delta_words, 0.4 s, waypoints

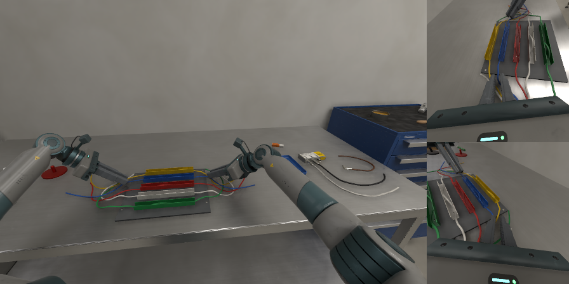R -5 462 639, -69 57 45, 55 0 84, 14. L -350 462 600, 65 71 27, 39 0 -92, 14. Camera 1335, 0 44 90, 100 0 0

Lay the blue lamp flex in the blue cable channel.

R right 3 up 52 near 3 tipaway 0 open 46 L left 2 up 51 near 4 open 46
